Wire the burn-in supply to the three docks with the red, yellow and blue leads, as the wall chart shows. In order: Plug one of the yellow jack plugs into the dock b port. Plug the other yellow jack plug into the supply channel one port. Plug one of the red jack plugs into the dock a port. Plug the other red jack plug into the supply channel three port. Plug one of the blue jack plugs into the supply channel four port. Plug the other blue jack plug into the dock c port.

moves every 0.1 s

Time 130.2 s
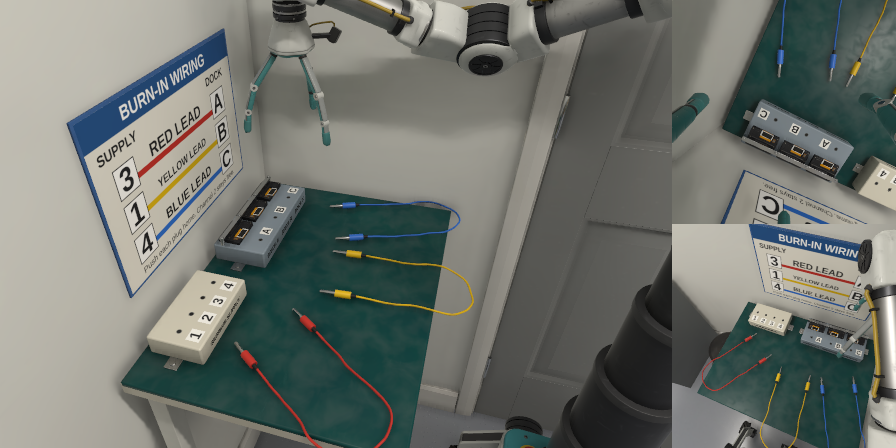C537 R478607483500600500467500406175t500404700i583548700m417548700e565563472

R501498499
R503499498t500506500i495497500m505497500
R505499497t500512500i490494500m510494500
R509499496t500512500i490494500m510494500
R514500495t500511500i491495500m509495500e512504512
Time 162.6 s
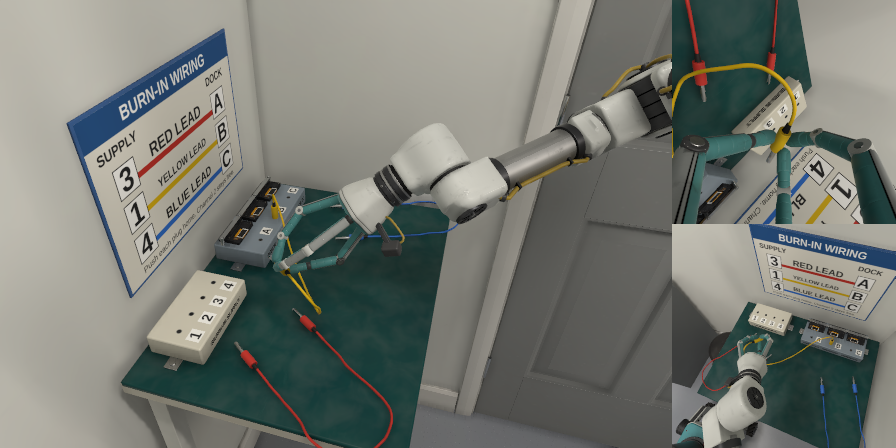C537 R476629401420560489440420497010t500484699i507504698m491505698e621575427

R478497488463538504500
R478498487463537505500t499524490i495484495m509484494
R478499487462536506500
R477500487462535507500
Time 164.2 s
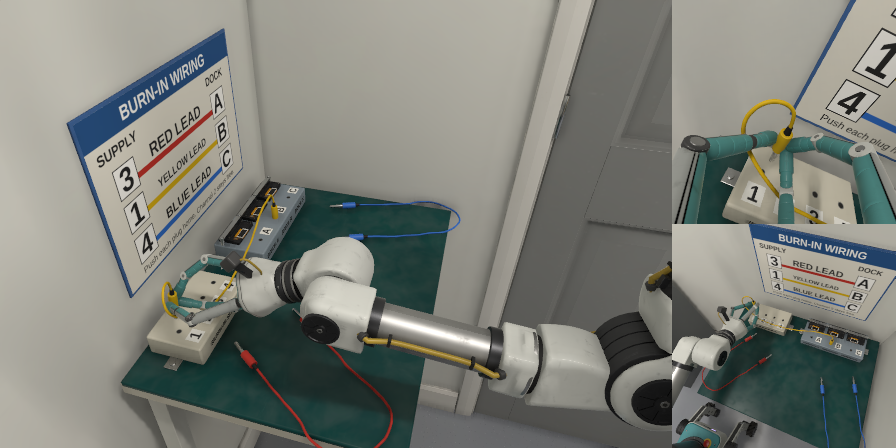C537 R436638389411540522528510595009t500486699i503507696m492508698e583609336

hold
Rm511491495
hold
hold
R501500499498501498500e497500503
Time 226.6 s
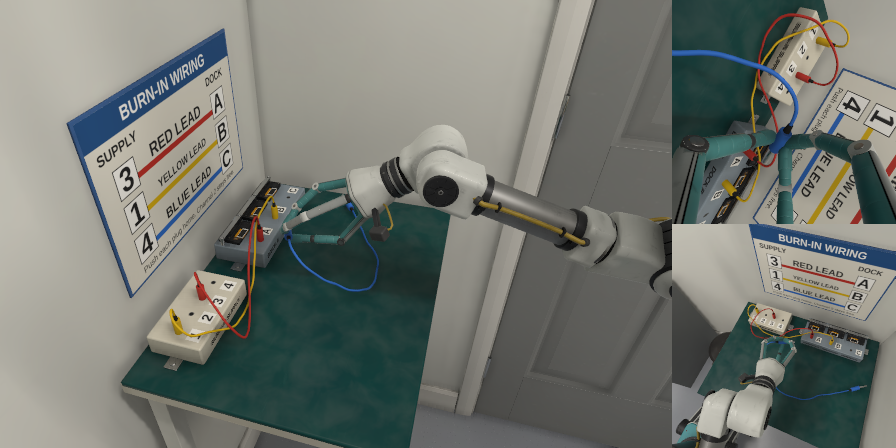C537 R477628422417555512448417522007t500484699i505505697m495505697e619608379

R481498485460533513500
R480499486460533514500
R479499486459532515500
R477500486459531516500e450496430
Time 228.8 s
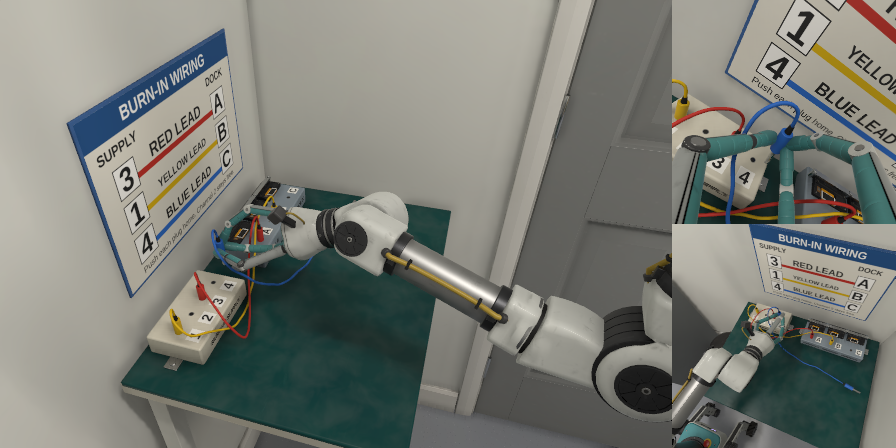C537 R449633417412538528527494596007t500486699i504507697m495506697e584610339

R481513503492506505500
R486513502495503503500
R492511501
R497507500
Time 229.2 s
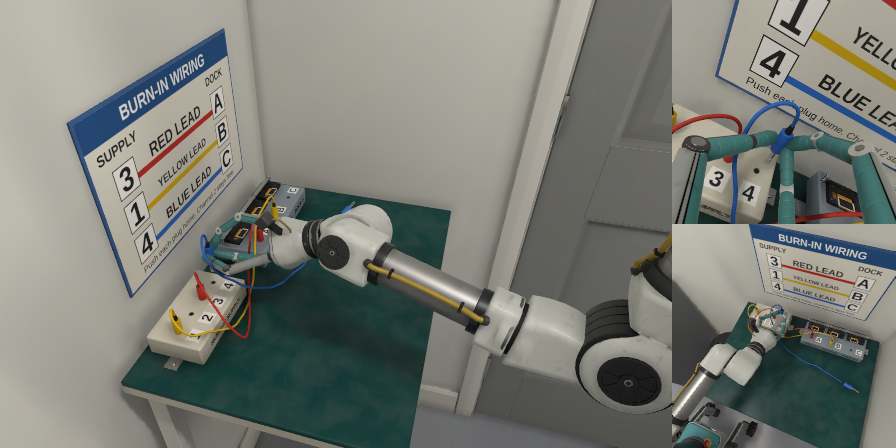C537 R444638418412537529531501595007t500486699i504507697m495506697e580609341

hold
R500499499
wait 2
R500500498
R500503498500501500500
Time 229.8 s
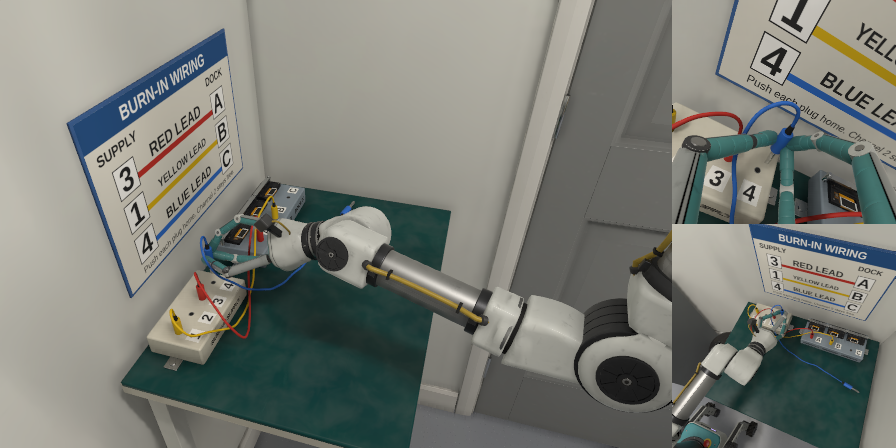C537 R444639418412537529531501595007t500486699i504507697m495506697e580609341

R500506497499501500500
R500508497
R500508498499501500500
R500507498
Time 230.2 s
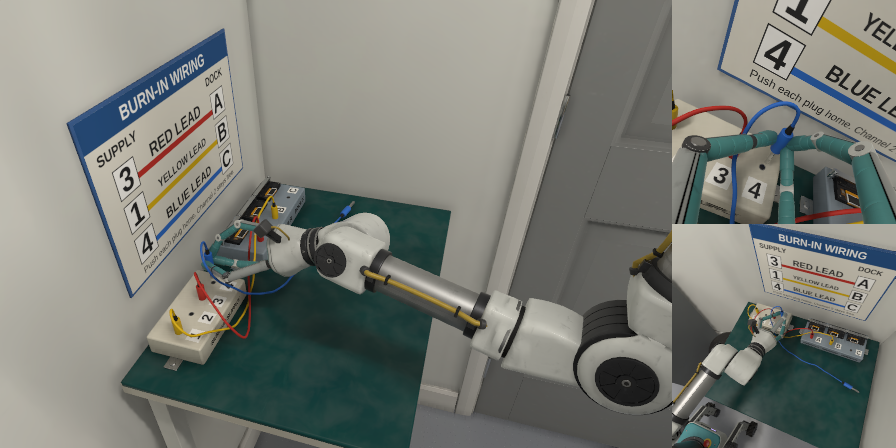C537 R444642418412538529532502595007t500486699i504507697m495506697e579609340

R500506498
R500506498
R501505499
R501505499
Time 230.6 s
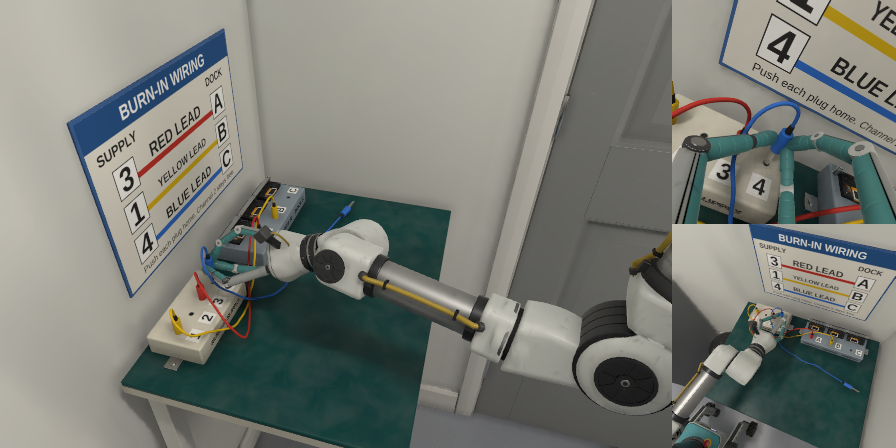C537 R444644418412538530533502595007t500486699i504507697m495506697e579609340

R501505499
R501505499
hold
hold
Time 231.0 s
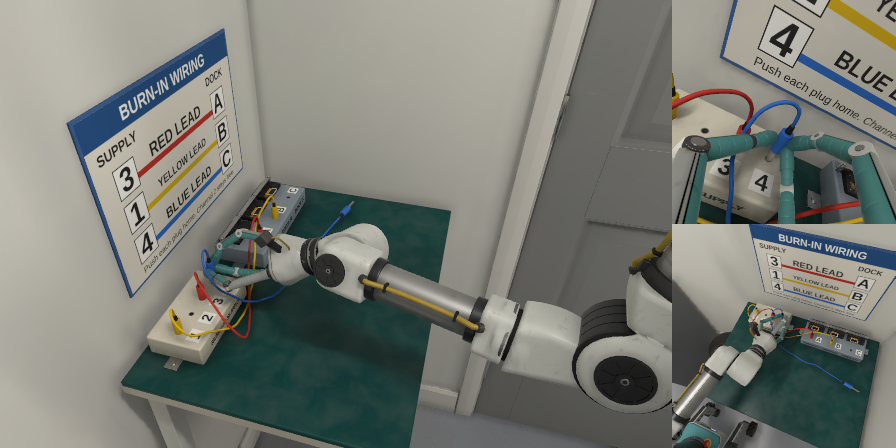C537 R444646418412538530533502595007t500486699i504507697m495506697e579609341

hold
R499498499497500493500t500520493i486487492m514488493
R498497499495500486500t500517494i489489494m511490494e481495502
R496496499493500481500t500515495i491491495m508491496e476493508
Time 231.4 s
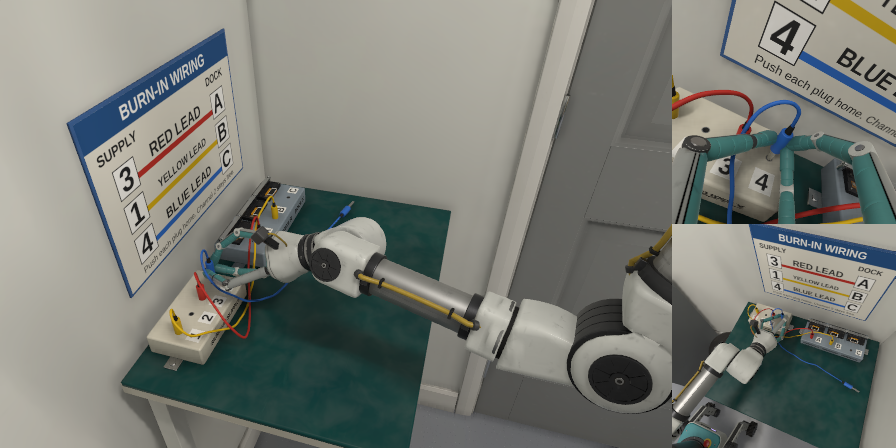C537 R443646418415544528533502595007t500486699i504507697m496507697e576608340

R497497500493500479500t500514496i493491496m506492497e473492513
R498497500493500479500t500513496i493492497m505493497
R498498500493500480500t500512496i494492497m504493497
R499499500495501485500t500512497i495493498m504493498
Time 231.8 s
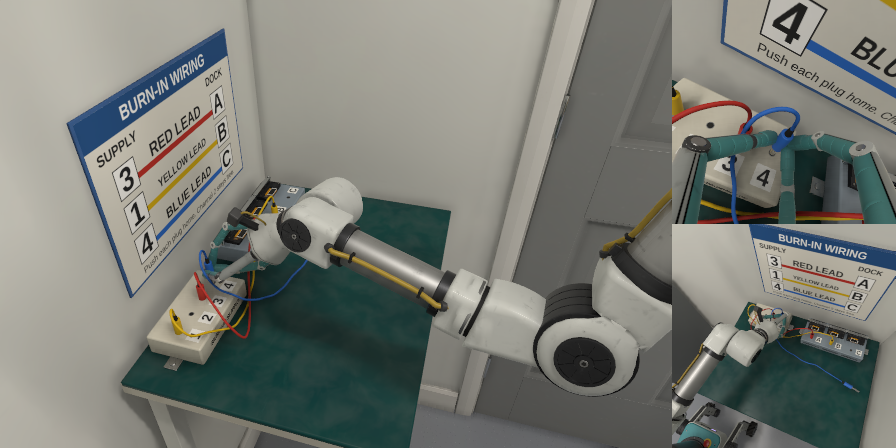C537 R443647418428565524533502594008t500486699i505507697m496507697e567605344

Rt500511497m503493498
Rm503494498
R500500499
Ri495493497
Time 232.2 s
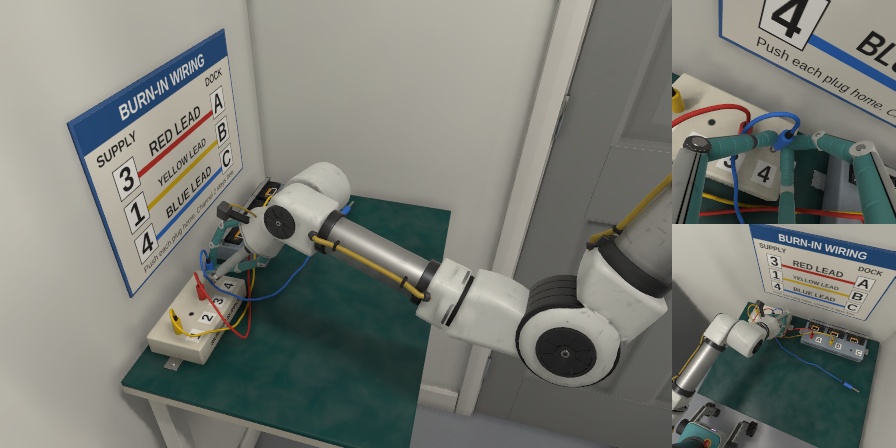C537 R443647418433571523534502594008t500486699i506508698m495507697e563603345

hold
R500502499t500518494i486488493m512489494
R500505499t500527489i475481486m523482487
R500509499t500532486i470478482m528479483
R500514499
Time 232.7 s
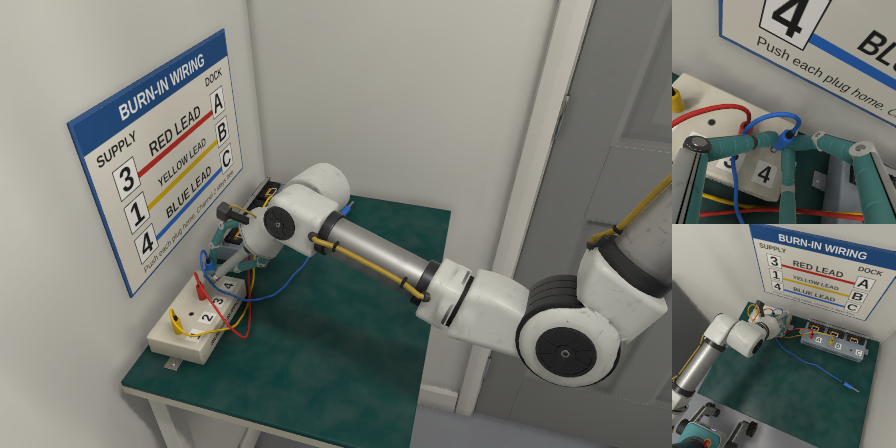C537 R443647418433570523534502594007t500487699i505508697m497508697e563603345

R500518499
R500517500
R500520500
R500520500
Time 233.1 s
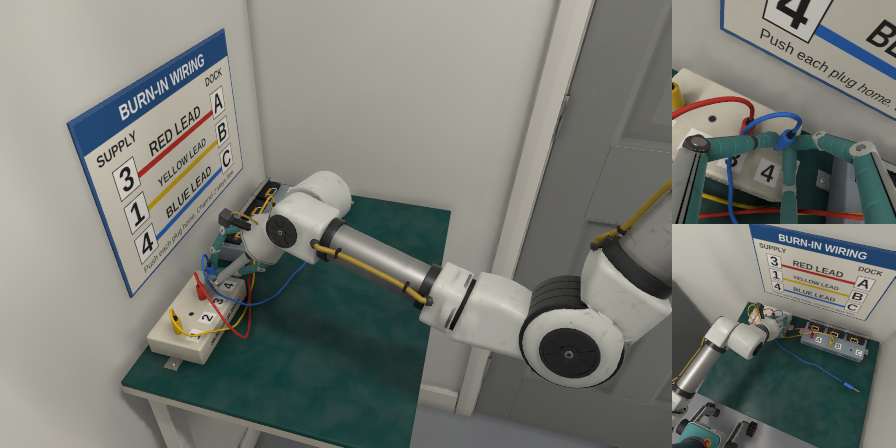C537 R443650418432570523534502594007t500488698i505508698m498508696e564603345

R500518500
hold
hold
hold
R500505500t500523492i477482488m518482490
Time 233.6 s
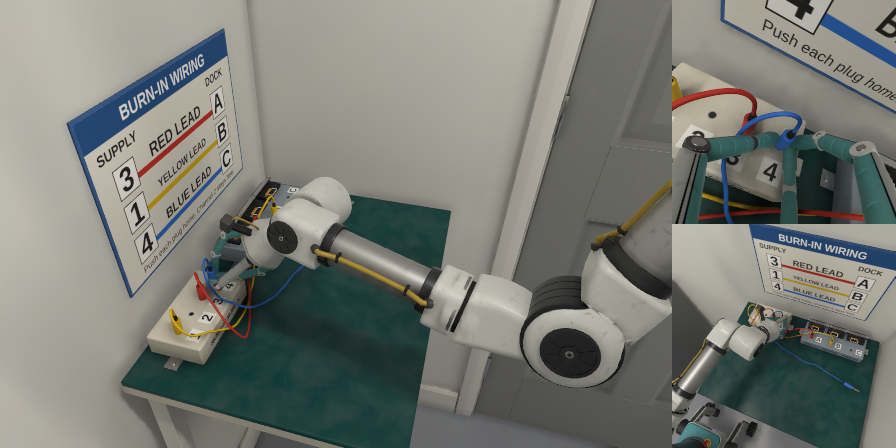C537 R443652418432570523534502594007t500488698i506508697m498508696e564604345

R500499499t500520493i480484490m515485492
R500498499t500515495i487488493m509489495
R501497499t500504499i499495499m497496500
R503495498t500495501i509500501m488501503
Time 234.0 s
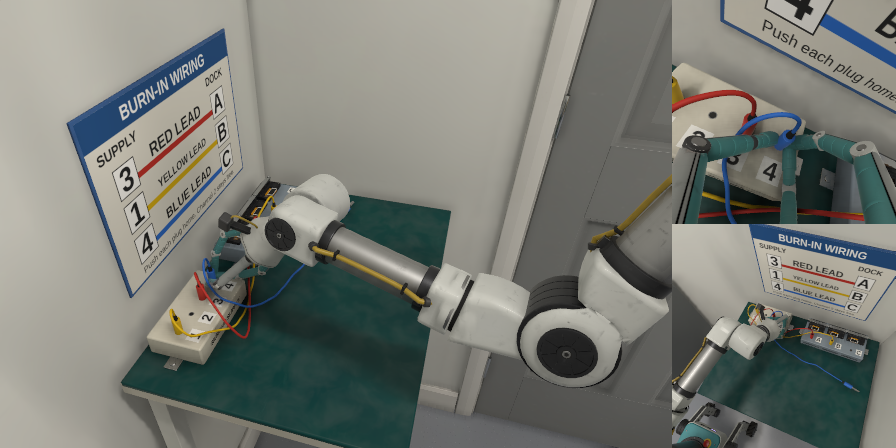C537 R443652418433571523534502594009t500487698i506508698m497508697e564603345

R506492497t500496501i509500502
R512486495t500493501i512502502m486503503e514506502
R518480492t500496501i506501501m489503502e522509505
R524471490t500496500i504502500m491503501e524510502
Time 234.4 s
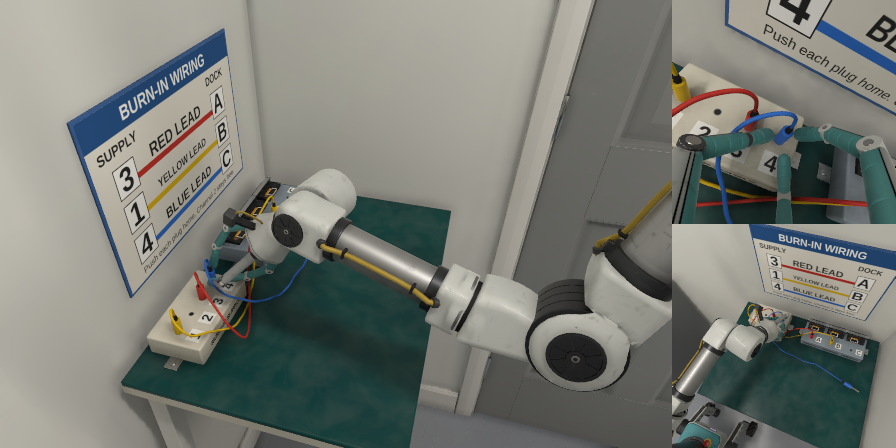C537 R447648417433571523534502594028t500480700i518510700m482510700e568605345

R527463489m498501500
R527457489i500501500m501500500e517506496
R525455490e517506506
R519462493e513505510
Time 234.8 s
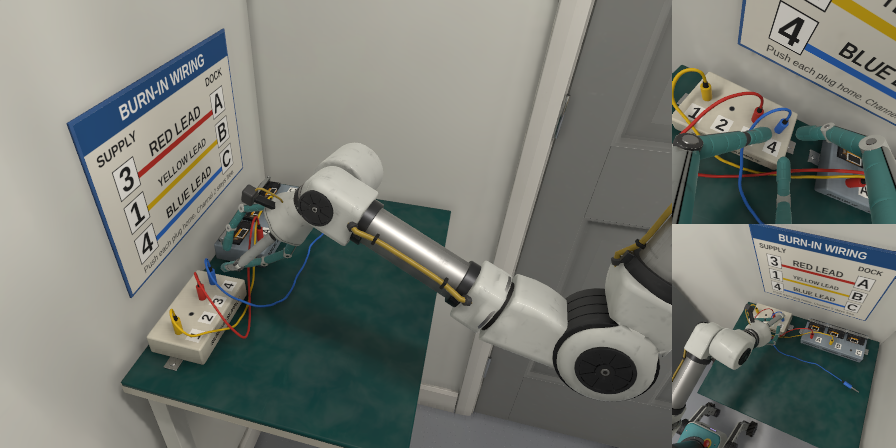C537 R456635413433570523534502594031t500478699i519511700m481511700e575608344

R513472495
R506484497
hold
hold
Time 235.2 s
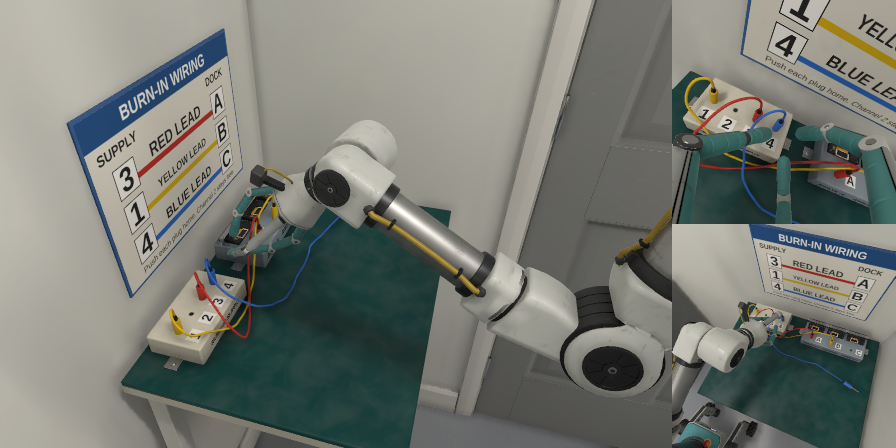C537 R459628412433571523534502594031t500478699i519511700m481511700e576608345

hold
R504495505500499500500
R508490512501498499500
R516483525503495496500
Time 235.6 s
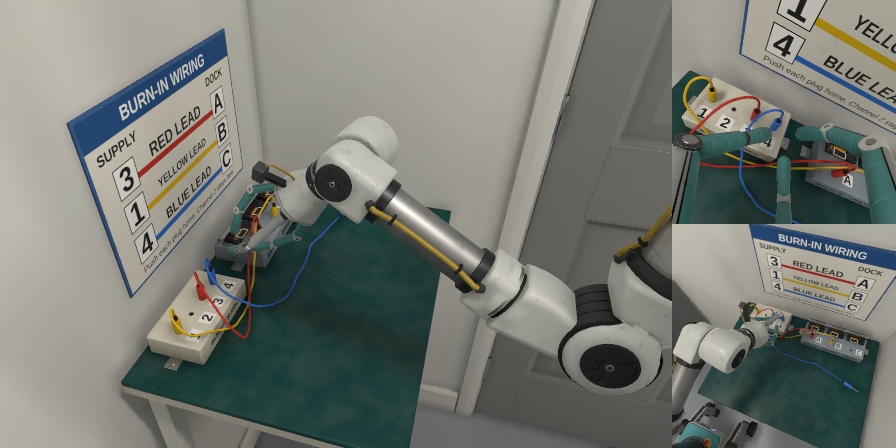C537 R460627414433571522533502594031t500478699i519511700m481511700e576608347

R523478537505492491500
R528475548509485485500
R530475554512478480500
R530478556513472476500
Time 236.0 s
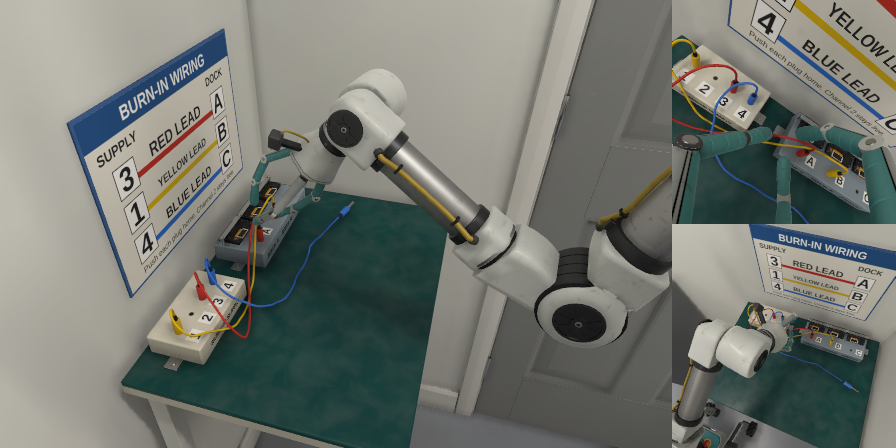C537 R468620429441578520518488598031t500478699i519511700m481511700e575607365

R529481555512468473500e494471592
R529485554511466473500
R528488553509464473500
R528492553507462474500
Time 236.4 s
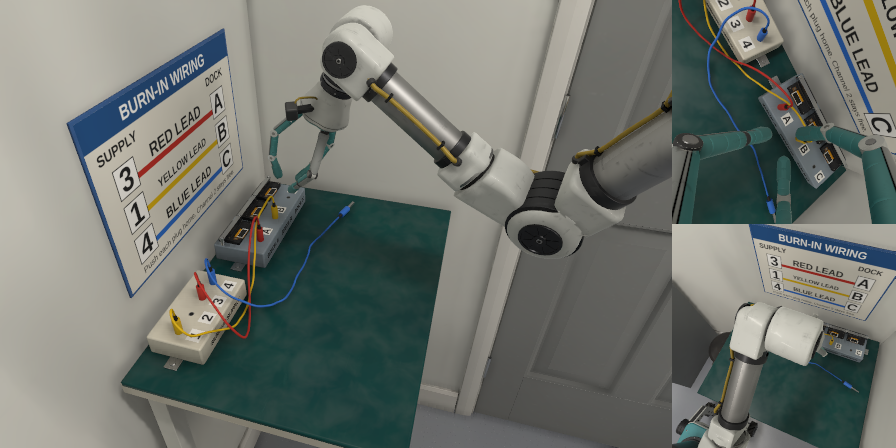C537 R479616448461591513473476593031t500478699i519511700m481511700e573596395

R528495553505461474500
R529500554502462476500
R531506556500464478500
R533516558498468482500
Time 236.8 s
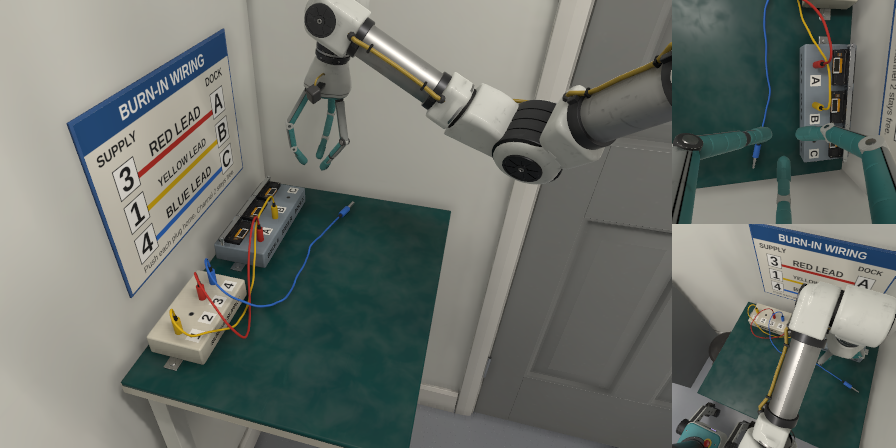C537 R490617466486599504429487570031t500478699i519511700m481511700e572580416

R533526557497473486500
R528535546498482491500
R521538533499490495500
R513533517
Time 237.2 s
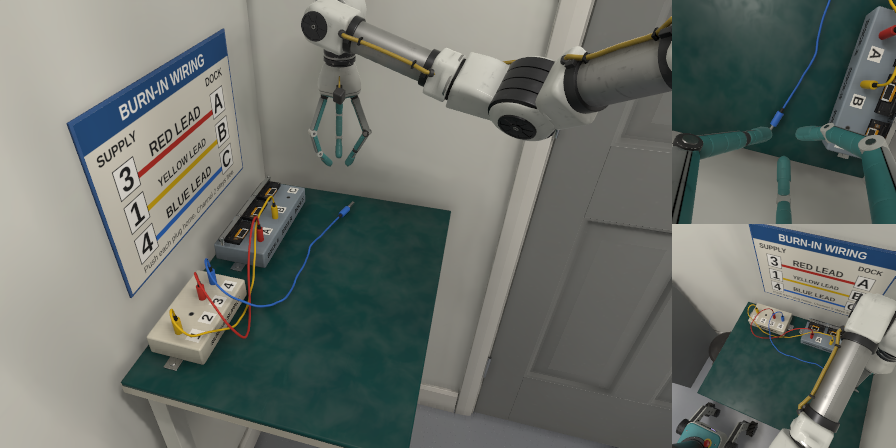C537 R501628483500600499413501550031t500478699i519511700m481511700e571569425

R506523507
R503513501
hold
hold
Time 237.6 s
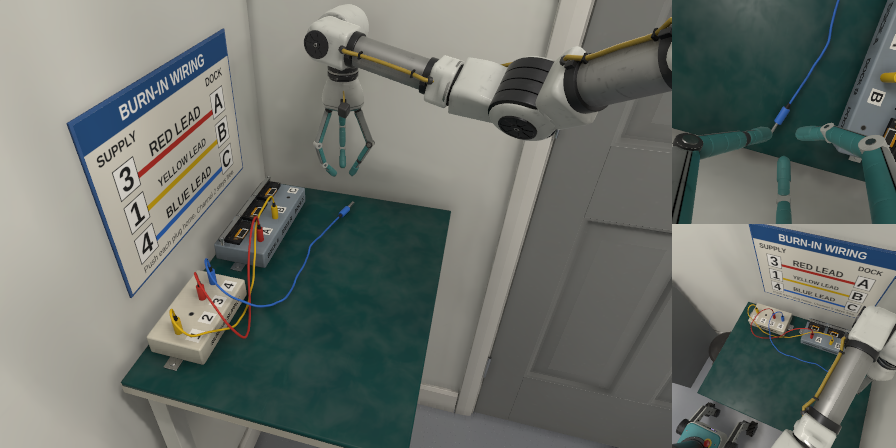C537 R502635486500600499413501549031t500478699i519511700m481511700e571570424

hold
hold
hold
R500505497
R499514496
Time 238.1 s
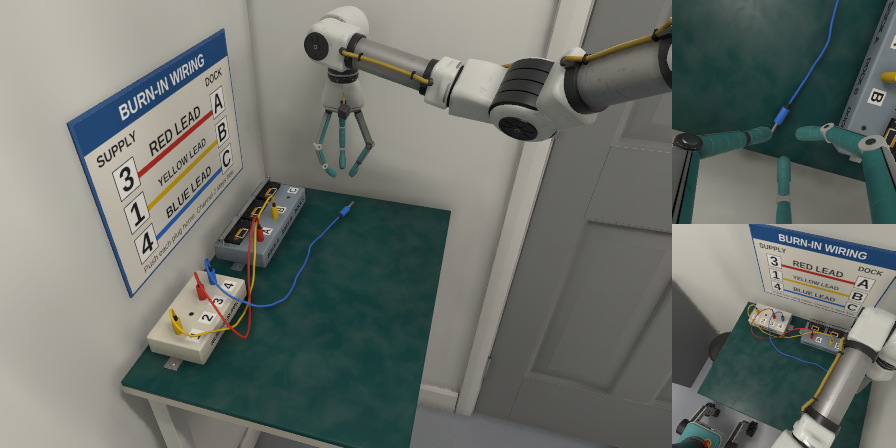C537 R502636486500600499413501549031t500478699i519511700m481511700e571570424

R499529496501501501500
R500538497501502501500
R501536498
R501526499
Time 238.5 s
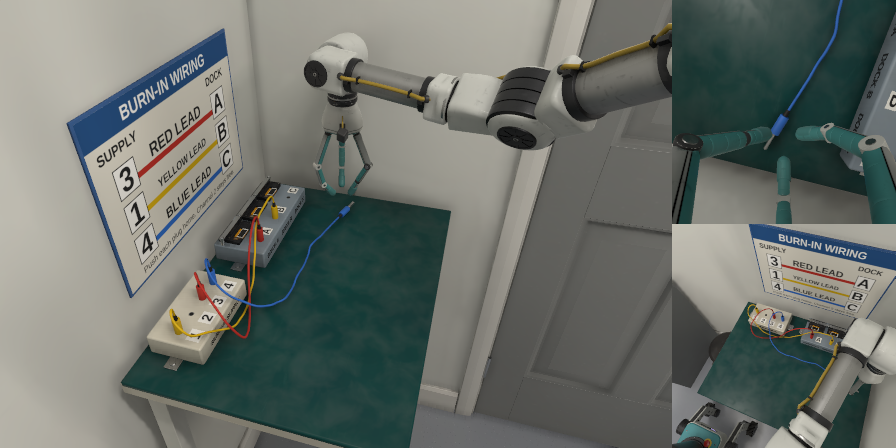C537 R501648485500600500414500550031t500478699i519511700m481511700e570572422

R501513498501501500500
hold
hold
hold
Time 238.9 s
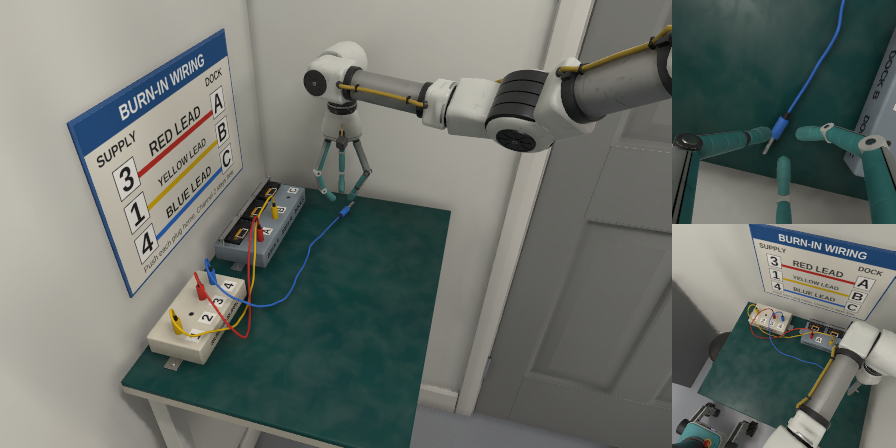C537 R501651485500600500414500551031t500478699i519511700m481511700e569573421

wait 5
R501502498
R502507498
R502514498
R502519499
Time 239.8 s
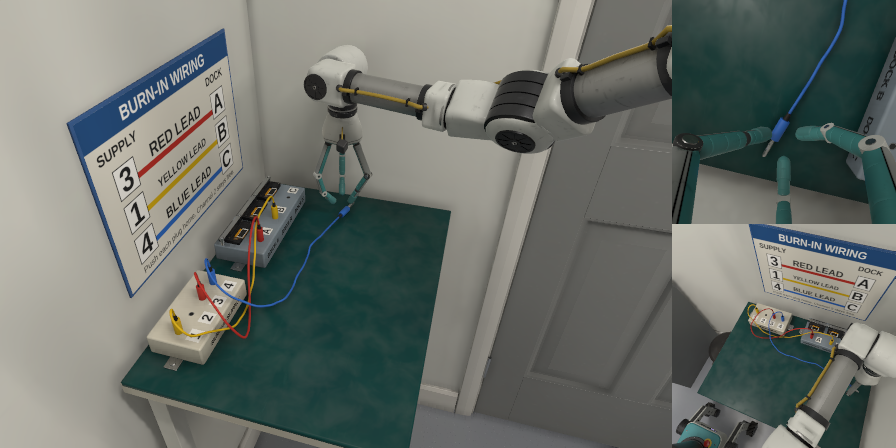C537 R502654485500600500414500551031t500478699i519511700m481511700e568573421

R502520499
R501519499500499500500
R501513498
R501508498t500503500i497498500m503498500
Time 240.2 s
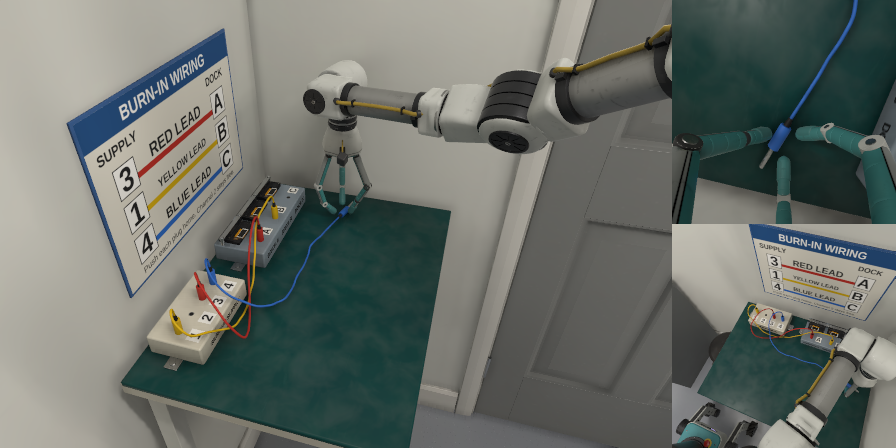C537 R502661486500600500414500551031t500478699i519511700m481511700e565572419

R501503498t500505500i495497500m505497500
R500500498t500505500i495497500m505497500
R500499498t500505500i495497500m505497500
Rt500501500i494497500m506497500
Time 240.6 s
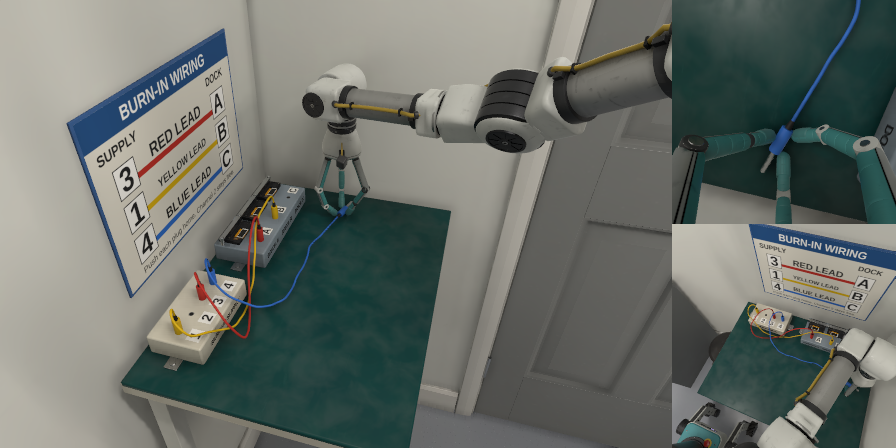C537 R501662486500600500414500550020t500483700i514508700m486508700e564572419

Rt500501499i497499499m503499499
Rt500505498i493497497m506497497
Rt500506498i497498498
Rt500506499i499497499
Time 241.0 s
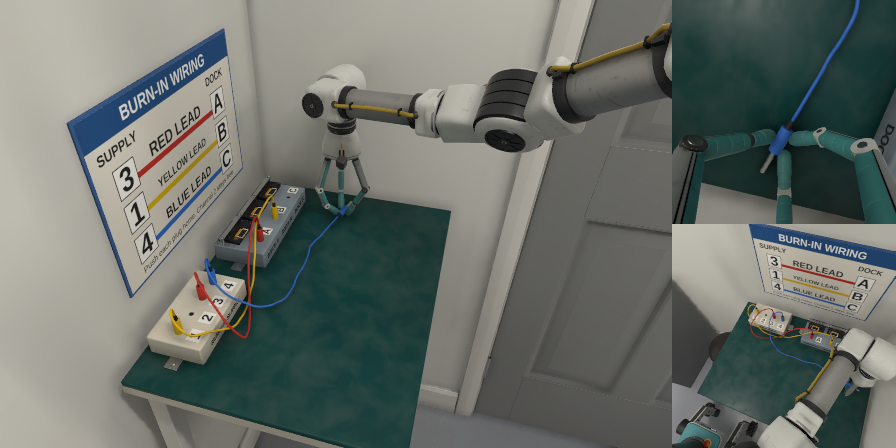C537 R501662486500600500414500550015t500483699i510507699m489507699e564572419

Rt500505499m502496499
hold
Rt500509497i495493497m506492497
Rt500512496i491491496m509490496
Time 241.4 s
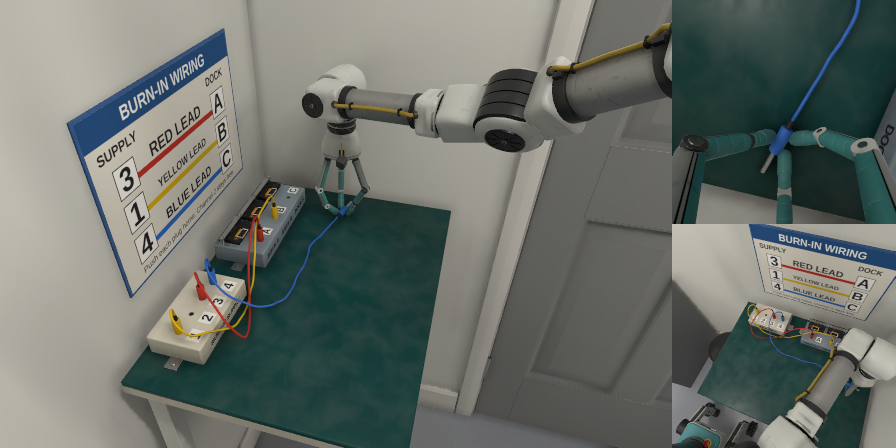C537 R501662486500600500414500550014t500484699i510507699m490507699e564572419

R501498498500495500500t500513496i491491496
R501498497500486500500t500512496
R501497497500478500500i496491497m504491497
R501497497500473501500i499491498
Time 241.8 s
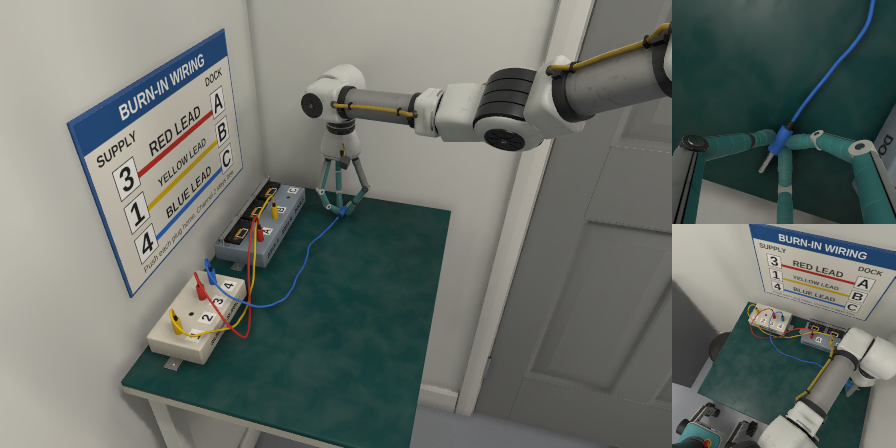C537 R501662485500600500408500539009t500484699i506506697m493505698e564571419

R502497496506477499500i500491499m503491498
R501498494516486496500
R501499490525494494500i500491498m502491498
R500499489530498494500
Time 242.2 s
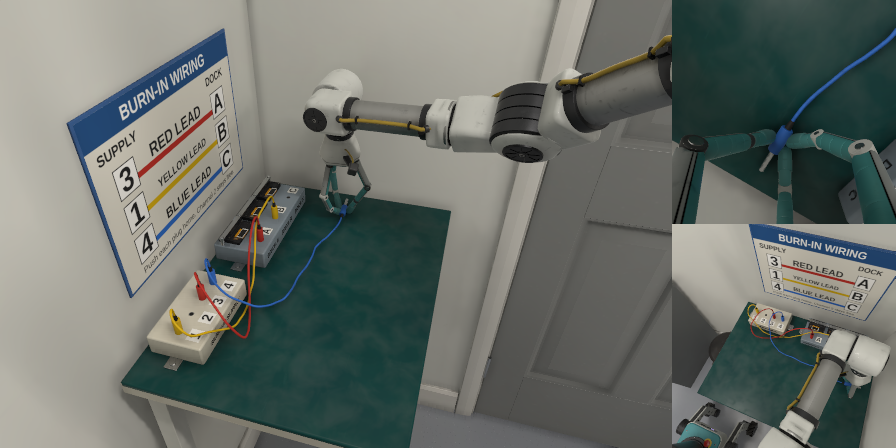C537 R501662486503599515402500519009t500484699i506505698m493505698e572578418

R499501489532500494500t500513496i501490499m501490498
R499502489533500494500
R499503490533501494500
R499504491533500494500
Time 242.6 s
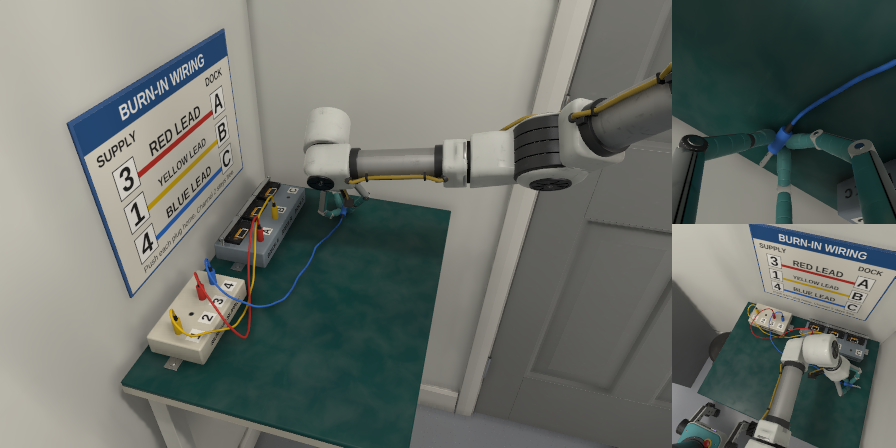C537 R501661485510586550402500519009t500483699i506505697m492504698e578586412

R499502493527500495500
R499497495517500497500
R500492498508500499500i500490498m503495498
R501486499t500514495i498489497m503500499
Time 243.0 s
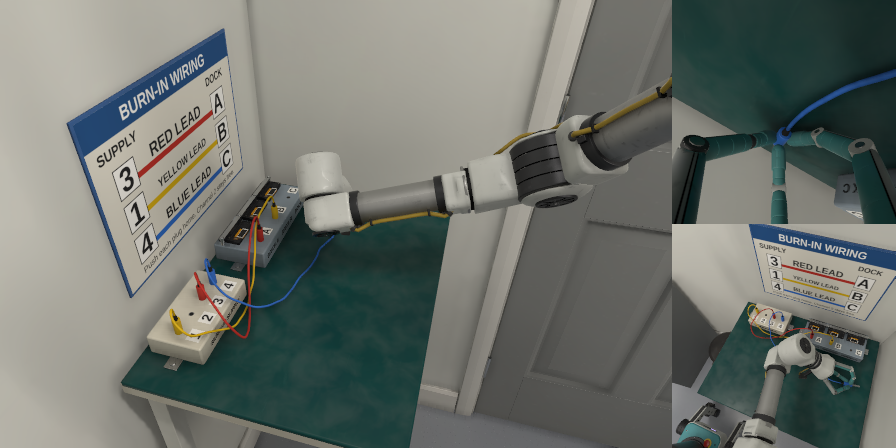C537 R501660484513571569402500519010t500486699i510505699m492498697e577589408

R501484500t500510497i496492497m499505501
Rt500507498i490492496m498505502
R501494499t500504499i488494496m504502499
hold
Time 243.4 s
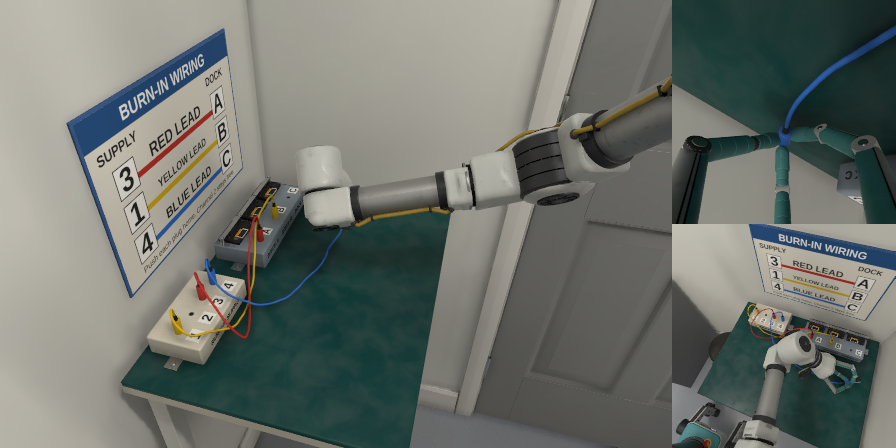C537 R501657485513571569402500519009t500489698i514506700m493503698e578589409

hold
Ri489491495m501500500
R501496498t500506498i487489494m504499499
R501490499500500501500t500509497i483487492m508496497
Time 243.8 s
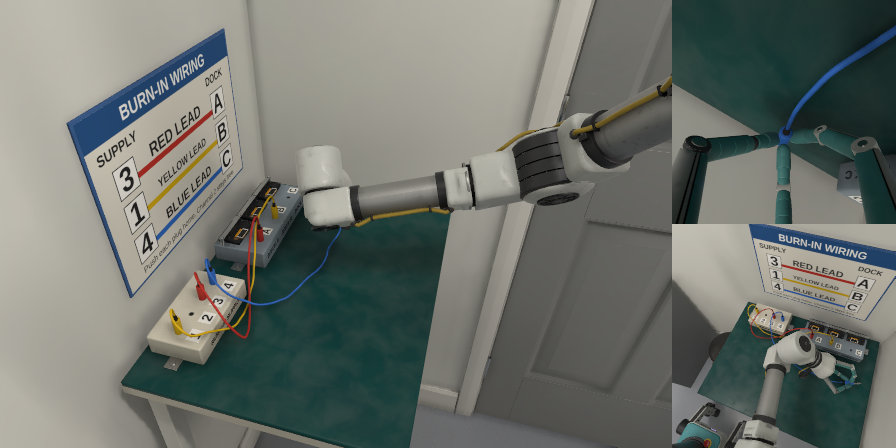C537 R501657485513571569402500519008t500488698i513506700m495502697e578589409

R500483499500502503500i483487492e505495507
R500474499500507512500t500510496
R499468499499512522500i483487492
R499466499497518532500
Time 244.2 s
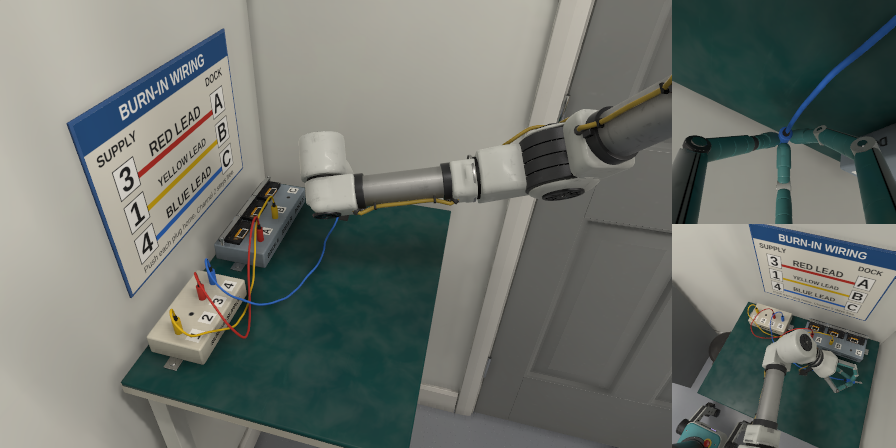C537 R501650484509572568404488525006t500489697i512506699m497501696e582588411

R498468499495523539500
R497471500492526542500t500512496i480486490m508496496
R496474500490528543500t500513495i477484489m511494495
R494476500488529543500t500515494i475483487m513493494
